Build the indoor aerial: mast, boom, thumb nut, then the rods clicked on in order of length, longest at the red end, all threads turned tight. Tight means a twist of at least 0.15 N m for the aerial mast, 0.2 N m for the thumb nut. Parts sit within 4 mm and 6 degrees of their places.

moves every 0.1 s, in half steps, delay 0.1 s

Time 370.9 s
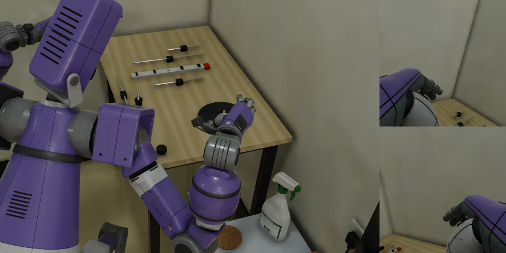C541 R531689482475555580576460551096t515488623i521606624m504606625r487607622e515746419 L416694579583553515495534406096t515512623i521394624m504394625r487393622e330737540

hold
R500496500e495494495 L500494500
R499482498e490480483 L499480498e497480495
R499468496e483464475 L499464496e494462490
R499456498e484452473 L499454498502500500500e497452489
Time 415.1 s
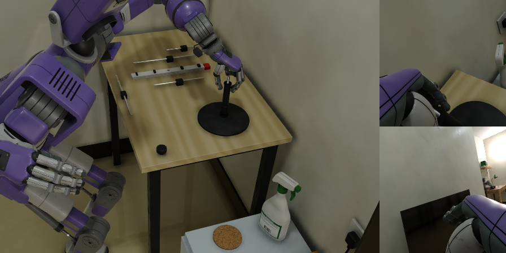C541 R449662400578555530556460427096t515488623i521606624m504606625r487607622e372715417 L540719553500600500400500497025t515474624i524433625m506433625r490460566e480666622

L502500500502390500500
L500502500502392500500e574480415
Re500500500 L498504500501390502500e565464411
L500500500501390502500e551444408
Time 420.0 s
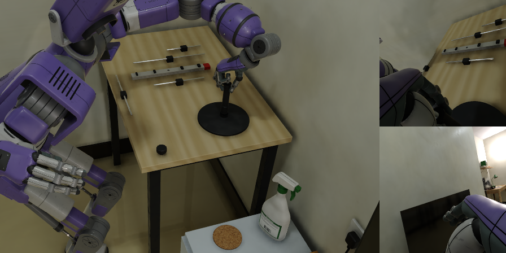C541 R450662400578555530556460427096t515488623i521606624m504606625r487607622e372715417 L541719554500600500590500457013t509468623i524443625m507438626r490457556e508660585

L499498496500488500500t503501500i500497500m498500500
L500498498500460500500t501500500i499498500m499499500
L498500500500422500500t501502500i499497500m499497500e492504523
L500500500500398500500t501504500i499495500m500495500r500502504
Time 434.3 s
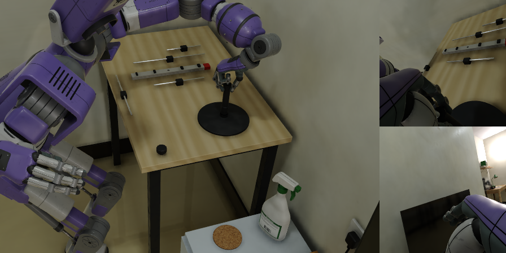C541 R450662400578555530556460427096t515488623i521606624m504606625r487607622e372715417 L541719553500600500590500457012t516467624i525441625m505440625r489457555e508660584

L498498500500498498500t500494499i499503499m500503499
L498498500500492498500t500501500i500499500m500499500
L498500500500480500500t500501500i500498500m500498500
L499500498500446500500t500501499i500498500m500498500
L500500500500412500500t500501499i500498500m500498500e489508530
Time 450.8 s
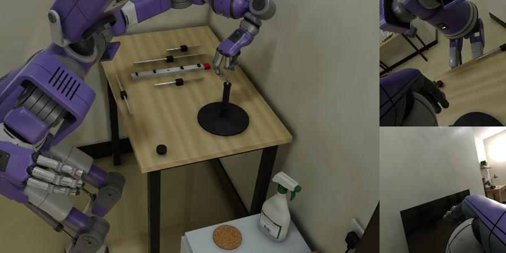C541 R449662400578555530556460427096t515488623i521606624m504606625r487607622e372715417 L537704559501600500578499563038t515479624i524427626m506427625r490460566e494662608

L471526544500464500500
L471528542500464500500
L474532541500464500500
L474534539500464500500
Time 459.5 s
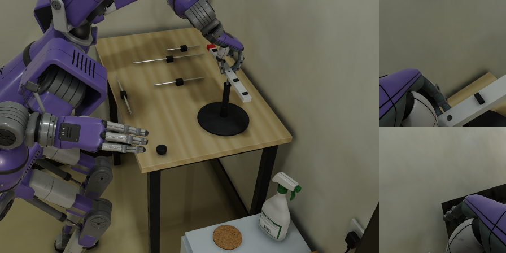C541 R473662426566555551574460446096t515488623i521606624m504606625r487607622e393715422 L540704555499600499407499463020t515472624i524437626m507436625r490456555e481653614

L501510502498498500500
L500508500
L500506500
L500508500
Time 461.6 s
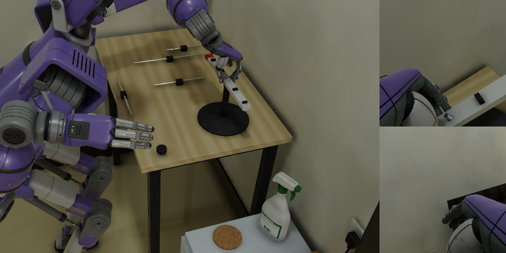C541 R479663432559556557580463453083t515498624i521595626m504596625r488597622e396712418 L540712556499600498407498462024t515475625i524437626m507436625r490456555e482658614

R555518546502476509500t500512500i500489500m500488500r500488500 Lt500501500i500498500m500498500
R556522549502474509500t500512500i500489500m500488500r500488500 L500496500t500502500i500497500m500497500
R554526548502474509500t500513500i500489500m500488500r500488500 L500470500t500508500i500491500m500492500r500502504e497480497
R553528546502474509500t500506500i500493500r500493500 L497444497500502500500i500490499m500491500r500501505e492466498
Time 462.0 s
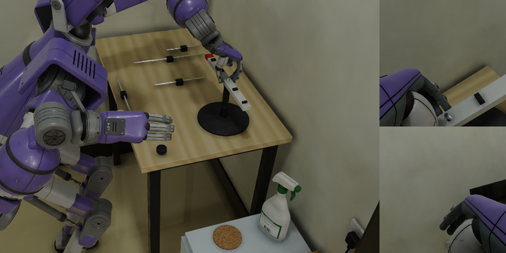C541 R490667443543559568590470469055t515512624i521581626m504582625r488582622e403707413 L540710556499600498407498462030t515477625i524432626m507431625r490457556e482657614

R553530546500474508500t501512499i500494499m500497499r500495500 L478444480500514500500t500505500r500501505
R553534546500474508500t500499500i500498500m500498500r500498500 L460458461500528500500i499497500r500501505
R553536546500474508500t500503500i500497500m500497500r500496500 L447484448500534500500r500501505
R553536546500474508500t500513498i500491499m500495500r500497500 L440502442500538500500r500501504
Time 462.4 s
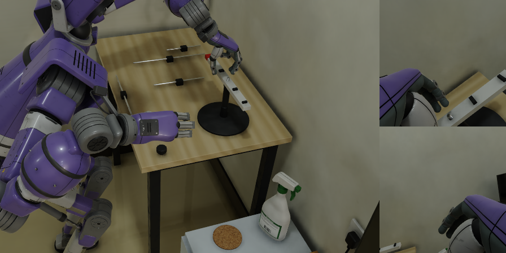C541 R501675453524561575596476488045t515517624i521576625m504577625r488577622e411702407 L533701549499600498402499478043t515482625i524425626m507425625r490459563e480652615

R551538545498474508500t503534490i499480495m500490497 L437514439500538500500r500501503e503500495
R549538545498474508500t500502500i500498500m500499500 L438518442500536500500e506502491
R549540543498474508500t499488503i500507502 L438524442500538500500e509506490
R551540543496474509500t498480505i501512503 L438528442500538500500e511510488
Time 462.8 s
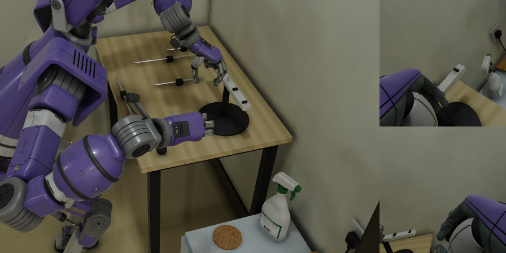C541 R511683463504563578598483509027t516529623i521569625m504573625r488575622e422693403 L519705536499600499400499507043t515482625i523425626m507425625r490460566e481653613

R549540545496476509500 L442530444500538500500e513510482
R549540545496476507500 L442534444500538500500
R551540545496474507500 L440538444500538500500
R551540545496474507500 L443540445500538500500
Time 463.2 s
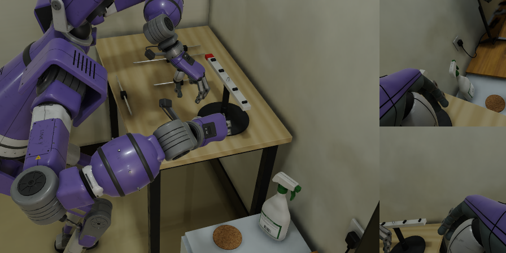C541 R521692473485565575595490528040t515520625i521574626m504574625r488575622e439679401 L506712524500600500406500535043t515482625i523425626m507425625r490460566e485656608

R551540545494474507500 L447542448500538500500
R549540545494474507500 L446548450500538502500
R548536547494476507500 L449556455500538500500e518534469
R545532544495478505500e590470545 L458560461498536500500e514534477
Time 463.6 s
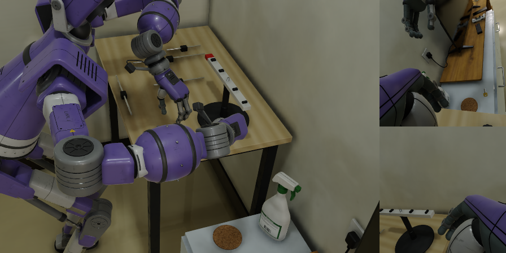C541 R531700482467566567588497547040t515520625i521574626m504574625r488575622e459662407 L495722513500600501420499560043t515482625i523425626m507425625r490460566e489663601

R539528541495480503500e582490545 L468562470498532500500
R530522530497484503500e557502535 L481556483500526500500
R517510516e532504520 L492534492500516500500
R505502505e511502507 L499512498
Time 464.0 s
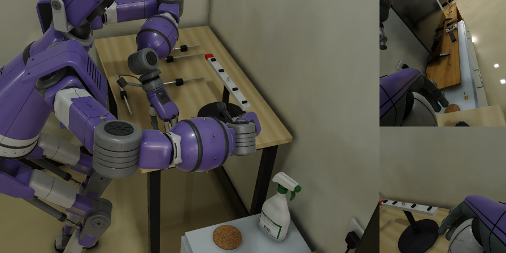C541 R538705488457567561582500557040t515520625i521574626m504574625r488575622e473662415 L490734508500600500433500574043t515482625i523425626m507425625r490460566e491670599

R500498500e502502500
Re497504497
hold
hold
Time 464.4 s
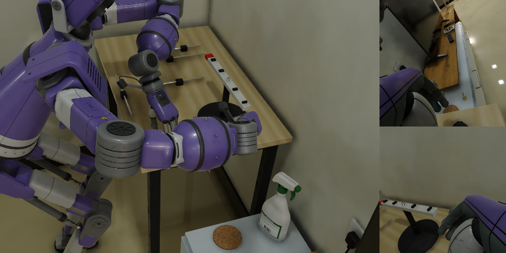C541 R538705488458567561582500557040t515520625i521574626m504574625r488575622e473662414 L490734508500600500433500574043t515482625i523425626m507425625r490460566e491670599

L500518500
L500538502
L500548502
L498548500
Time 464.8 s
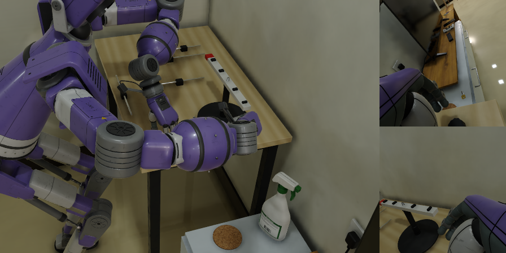C541 R538705488458567561582500557040t515520625i521574626m504574625r488575622e473662414 L490740508500600500433500574043t515482625i523425626m507425625r490460566e491675599

L498542500
L500532500
L500518500e500508500
hold
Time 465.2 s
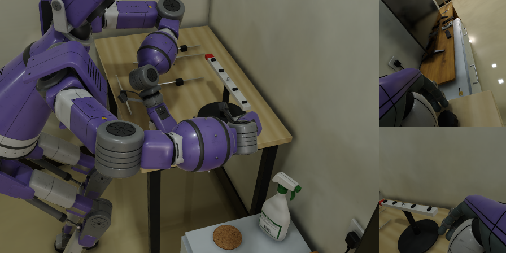C541 R538705488458567561582500557040t515520625i521574626m504574625r488575622e472662414 L489747508500600500433500574043t515482625i523425626m507425625r490460566e491681598

L500500500
hold
Lt500496500i500504500m499503500
Lt500494500i500507500m499505500
hold
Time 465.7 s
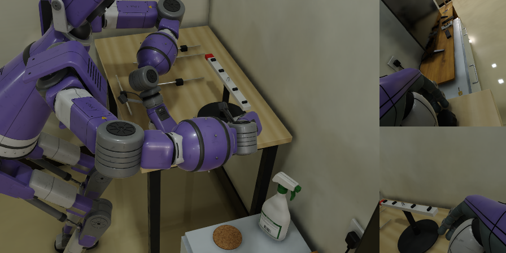C541 R538705488458567561582500557040t515520625i521574626m504574625r488575622e473662414 L490747508500600500433500574039t515480625i523427626m506426625r490460566e491680598

Lt500495500i500507500m500505500
Lt500495500i500507500m500505500
Lt500495500i500507500m500505500
Lt500500499i500502499m500505500
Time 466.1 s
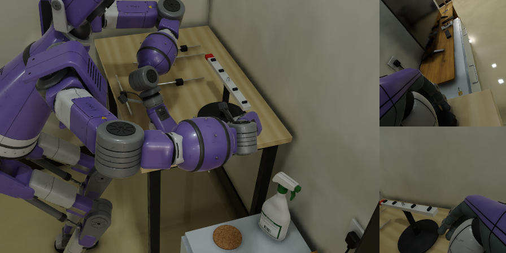C541 R538705488458567561582500557040t515520625i521574626m504574625r488575622e473662414 L490747508500600500433500574027t515475625i524435626m506433625r490460566e491680598

Lt500500499m500502500
Lt501486497i499508498m500504498r500500499
Lt502475494i499513497m500507497r500500497
L500496500m500508497
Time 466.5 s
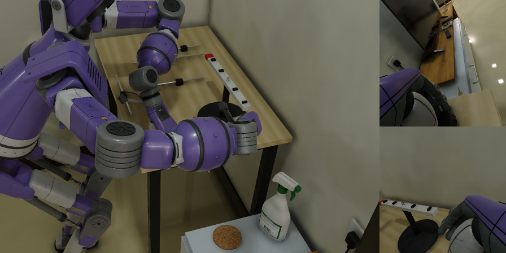C541 R538705488458567561582500557040t515520625i521574626m504574625r488575622e473662414 L490747508500600500433500574024t515474624i524436626m506434625r490460565e491680598

L500478500i498513496m500509497r500500497
L501454502t503479494m500509496r500500497
L506428510500496500500e497446514
L511412521500490502500r500500497e490430524
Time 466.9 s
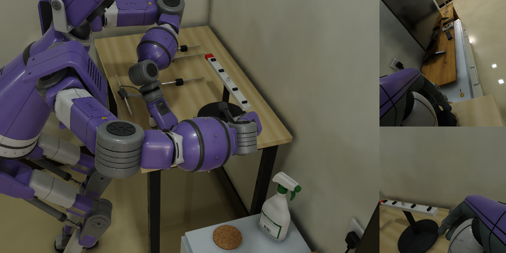C541 R538705488458567561582500557040t515520625i521574626m504574625r488575622e473662414 L490738509500600500432500573023t514474625i525436626m506434625r490460561e491674600

L517412541500486502500e478432546
L523418557500486500500t503478493i497514495m499510496r500499497e466438562
L528426569500486500500r500499497e456446570
Re498498500 L531432574500488500500t504475492i497515495m499511496e447456573
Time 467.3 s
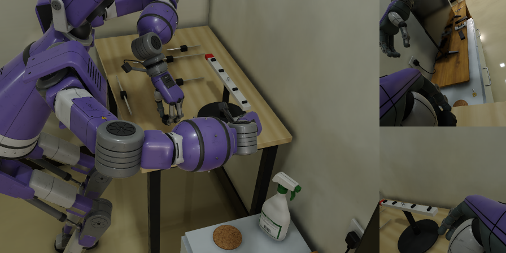C541 R538705488458567561582500557040t515520625i521574626m504574625r488575622e473662414 L495720521500600500425500566023t514474625i524436626m506435625r490459558e484660612

L534440580500486500500r500499498e441470574
L535444585500486500500m500510496e435476571
L537452585502488500500t503473491m500510496r500498499e437486563
L538454588502486500500e436492559
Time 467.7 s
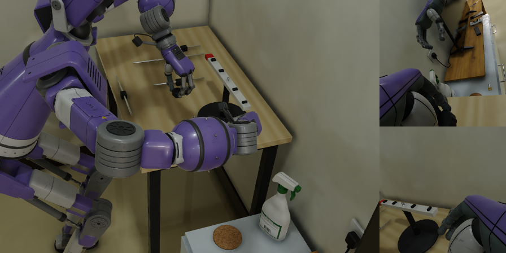C541 R538705488458567561582500557040t515520625i521574626m504574625r488575622e473662414 L501709536500600499420500559023t515474625i524436626m506435625r490458556e474656624

L538460590502486500500e438496551
L538464590500486500500t504472490i497516494m500511495e439502547
L539468592500486500500t504471489i497517494m500512495e442508542
L541472594502486500500e448510535
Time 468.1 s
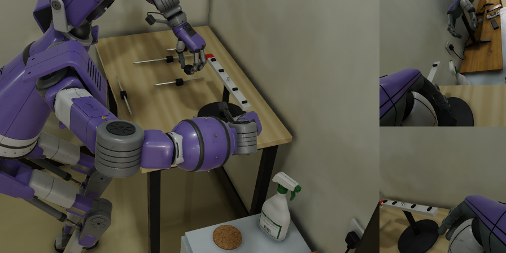C541 R538705488458567561582500557040t515520625i521574626m504574625r488575622e473662414 L511700558500600499413500550023t515473624i524436626m506435625r490457556e457656639

L539480594502486499500e454512528
L536490587500488498500e462514522
L530508571500490500500e471516518
L521522550502492500500
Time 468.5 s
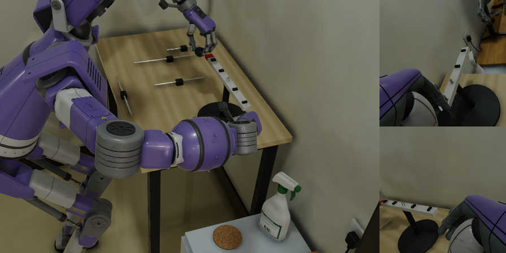C541 R538705488458567561582500557040t515520625i521574626m504574625r488575622e472662414 L519698577500600499409500542023t515473624i524436626m506435625r490457556e448659644

L510518525502494500500
hold
hold
hold
hold
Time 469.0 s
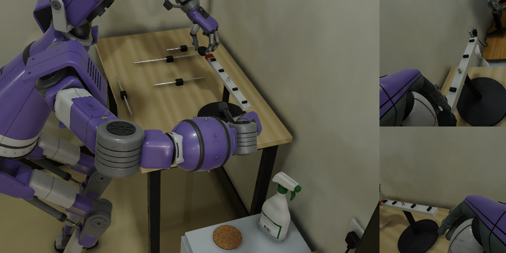C541 R538705488458567561582500557040t515520625i521574626m504574625r488575622e473662415 L520700580500600500408500539023t515473624i524436626m506435625r490457556e447660645

hold
L502500499
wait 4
B501499500
B501498500
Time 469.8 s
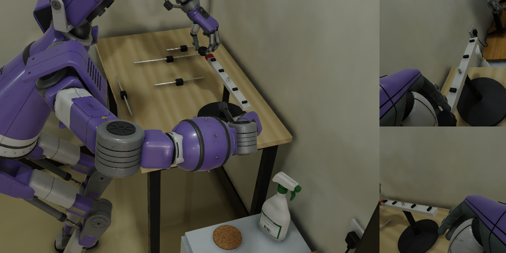C541 R538705488458567561582500557040t515520625i521574626m504574625r488575622e473662415 L520700580500600500408500539023t515473624i524436626m506435625r490457556e447660645

B502497500
B502496500
B503495500
B503494500
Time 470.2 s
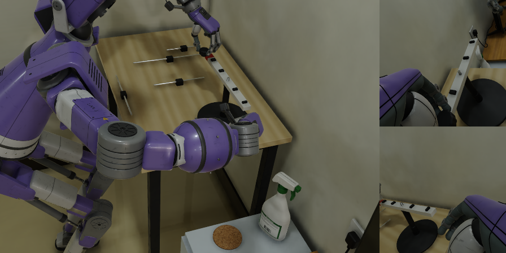C541 R539705487458567561582500557040t515520625i521574626m504574625r488575622e473662413 L521700578500600500408500539023t515473624i524436626m506435625r490457556e448660643

B504493500
B504493500
B505493499
B505492499
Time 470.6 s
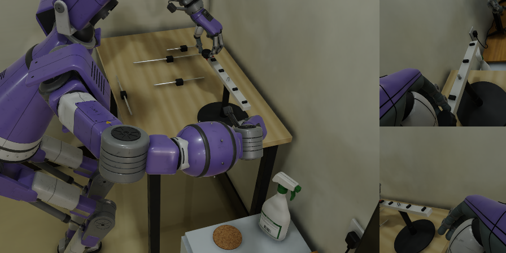C541 R541705484458567561582500557040t515520625i521574626m504574625r488575622e476662410 L524700575500600500408500539023t515473624i524436626m506435625r490457556e451660640

B505491500
B505491500
B506491500
B506491500
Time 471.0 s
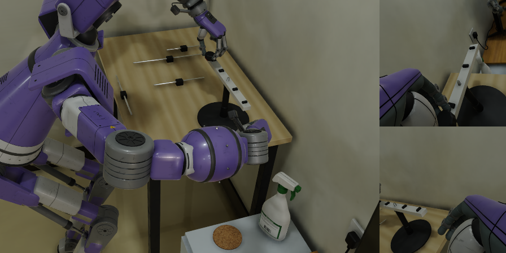C541 R544705480458567561582500557040t515520625i521574626m504574625r488575622e479662406 L526700571500600500408500539023t515473624i524436626m506435625r490457556e454660636

B505491500
B505491500
L498498500 B505492500
B505492500
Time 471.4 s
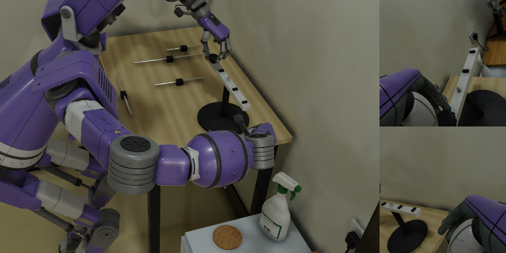C541 R546705477458567561582500557040t515520625i521574626m504574625r488575622e481662404 L529700568500600500408500539023t515473624i524436626m506435625r490457556e456660634

B505492500
B504493500
B504494500
B503495500
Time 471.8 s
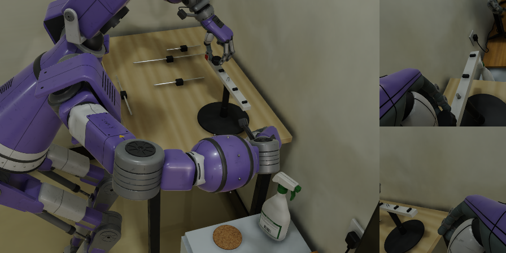C541 R549705474458567561582500557040t515520625i521574626m504574625r488575622e484662400 L531700565500600500408500539023t515473624i524436626m506435625r490457556e459660630

B503495500
Lt503471490 B502496500
B501497500
hold
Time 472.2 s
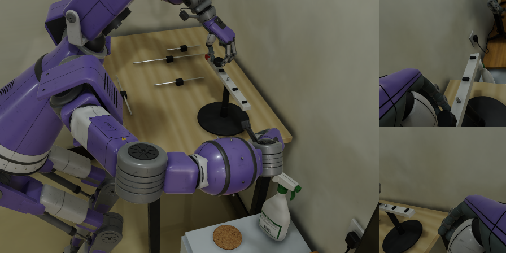C541 R550705472458567561582500557040t515520625i521574626m504574625r488575622e485662398 L533700563500600500408500539023t515473624i524436626m506435625r490457556e460660629

hold
Lt502478494i498514496m500508497
Lt502479494i498513496
hold
hold
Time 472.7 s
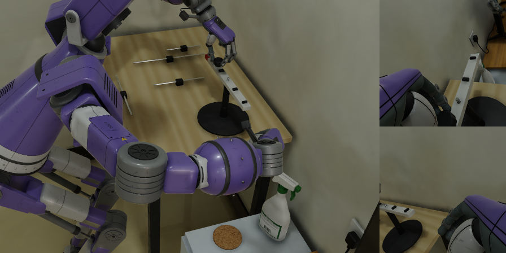C541 R550705472458567561582500557040t515520625i521574626m504574625r488575622e485662398 L533700564500600500408500539023t514474625i524437626m506435625r490457556e460660628

hold
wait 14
L512502484
L524502469
L530502460498500501500
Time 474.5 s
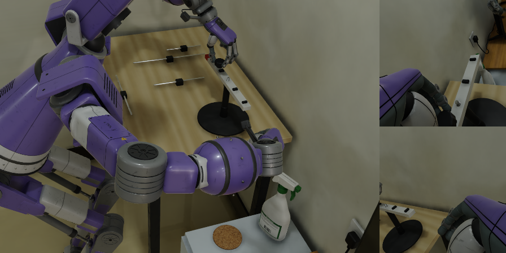C541 R550705472458567561582500557040t515520625i521574626m504574625r488575622e485662398 L535700560500600500408499539023t514474625i524437626m506435625r490457556e464659627

L533504459
L527508467
L517510481t504478493
L508506492
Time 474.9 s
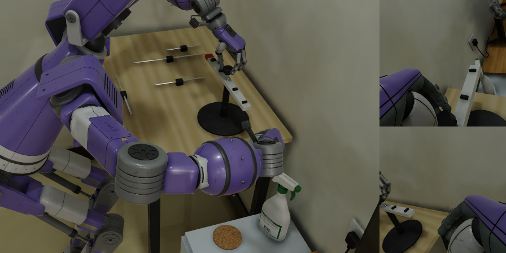C541 R550705472458567561582500557040t515520625i521574626m504574625r488575622e485662398 L541702553499600499408499539023t514474624i524437626m506435625r490457556e471659622

hold
hold
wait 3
L500500502
hold
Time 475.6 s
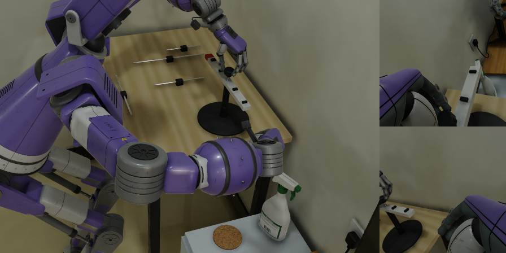C541 R550705472458567561582500557040t515520625i521574626m504574625r488575622e485662398 L541702553499600499408499539023t515474624i524436626m506435625r490457556e472659622

hold
hold
L498506500498500500500
L498510500
L500510500498500500500
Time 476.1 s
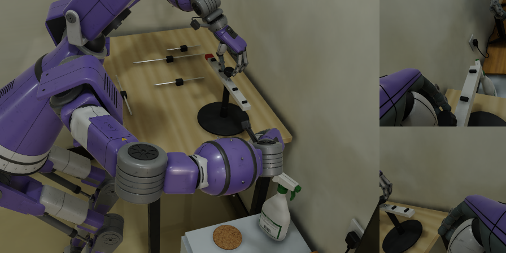C541 R550705472458567561582500557040t515520625i521574626m504574625r488575622e485662398 L541702553499600499408500539023t515474624i524436626m506435625r490457556e471659622

L500508500
L500510500
L500510500
L500510500t502479493i497514495m500507497
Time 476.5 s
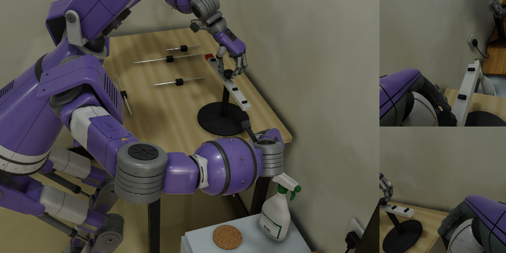C541 R550705472458567561582500557040t515520625i521574626m504574625r488575622e485662398 L541705553499600498408500539023t515474624i524436626m506435625r490457556e471660623

L500510500
hold
L500504502t502476493i498515495m500509497
Lt503473491i498516494m500510496
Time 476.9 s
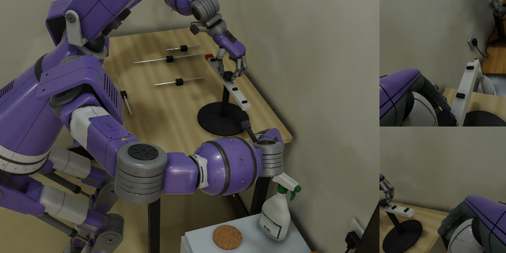C541 R550705472458567561582500557040t515520625i521574626m504574625r488575622e485662398 L541706553500600498408501539023t515474624i524436626m506435625r490457556e471661623

Lt503471490i498518494m500511496
hold
L500504500502500500500t503472491i497517494
L500504500504506499500t503473491m500510496e500492498
L498504500504538499500
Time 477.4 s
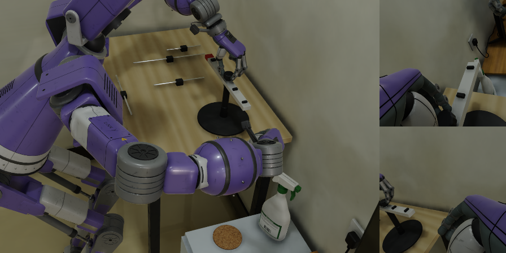C541 R550705472458567561582500557040t515520625i521574626m504574625r488575622e485662398 L541706553500600499408501540023t515474624i525437626m506435625r490457556e471660622

L500504500502574500500
L500504502500592500500t503474492i497516495
L500504502500598500500e530540485
L500504502502600500500
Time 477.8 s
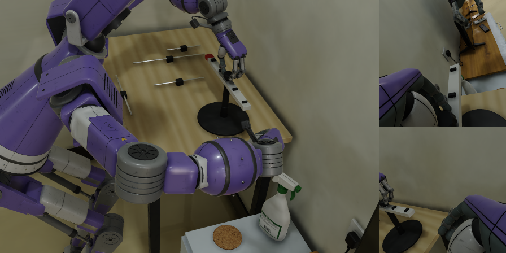C541 R550705472458567561582500557040t515520625i521574626m504574625r488575622e485662398 L541706553500600500440500580023t515474624i525436626m507435625r490457556e474665622

L502506500500608502500
L502506500500612502500
L500504500500614500500t502475492i497516494m499509497e573506427
L500504500500614500500e569490418
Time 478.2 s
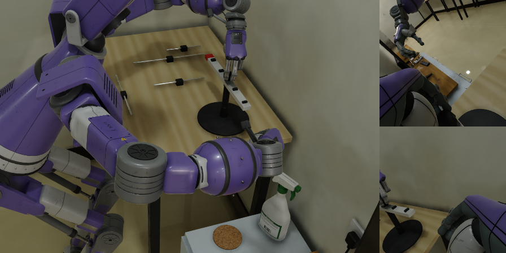C541 R550705472458567561582500557040t515520625i521574626m504574625r488575622e485662398 L541706553500600500515500599023t516474624i525436626m507435625r490457556e487670610

L502504500500614500500
L502504500500610500500e560488408
L500504498502598500500e542472420
L500504498502588500500e527446431
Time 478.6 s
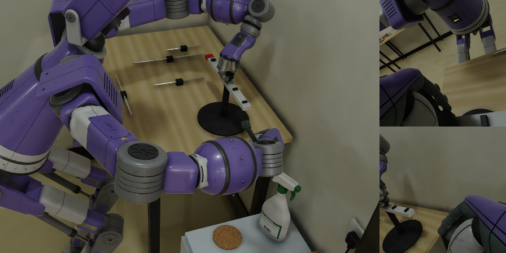C541 R550705472458567561582500557040t515520625i521574626m504574625r488575622e485661398 L540706553500600499577500563023t515473624i525436626m506435625r490457556e497668596

Re500506500 L500504498502590500500e518420426
L502504499500594500500e505418427
L502504500500582500500e502438441
L500502500500542500500
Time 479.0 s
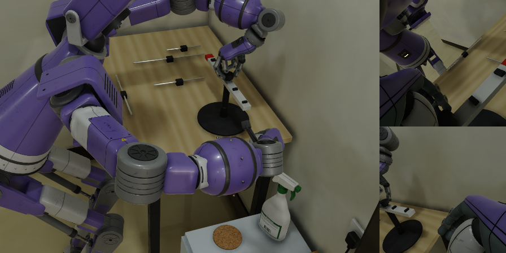C541 R550705472458567561582500557040t515520625i521574626m504574625r488575622e485662398 L540706553500600500600500494023t516474624i525436626m506435625r490457556e501651578

L500502498500514500500
hold
L500504498
Lt501486496i498509497m500505498
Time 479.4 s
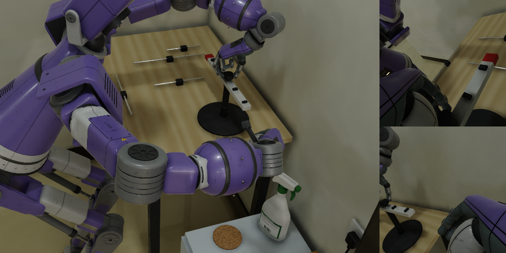C541 R550705472458567561582500557040t515520625i521574626m504574625r488575622e485662398 L540706553500600500598500482023t516474624i525436626m506435625r490457556e501650577

L500502498t500499500i500501500m500501500
L500502498500496500500t500501500i500499500m500499500
L500502498500490500500t500501500i500499500m500498500
L502502499500468500500t500501500i500498500m500498500
L500502500500430500500t500502500i500498500m500497500e490504531
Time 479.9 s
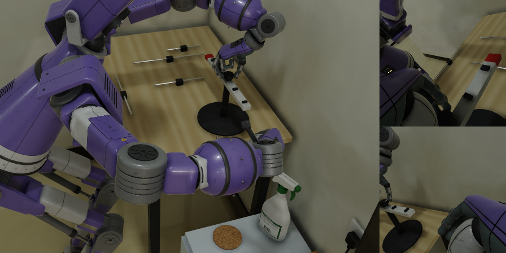C541 R550705472458567561582500557040t515520625i521574626m504574625r488575622e485662398 L541706553500600500600500493028t516476625i525434626m506433625r490457556e501650578

L500500500500400500500t500504500i499493499m500495500r500502503
L500498502500392500500t500503500m500496500r500501505e472512580
L500500500498390500500t500501500i499496500m500498501r500501505e459522599
L500500500498392500500t500499500i499500500r500501506e448528605
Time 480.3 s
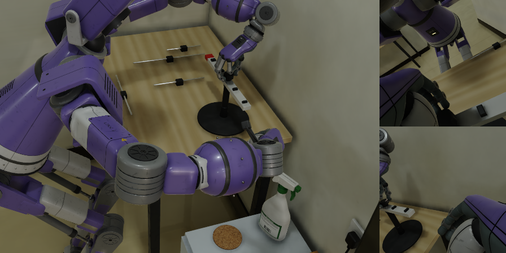C541 R550705472458567561582500557040t515520625i521574626m504574625r488575622e485662398 L541706553500600501576500564037t515479625i524427625m506428625r490458560e496653593

L500498502498390500500i500501500r500501505
L500498502499392498500i500501500m501500500r500501504
L500498500500390498500
L500498500498392500500m500500499r500501501
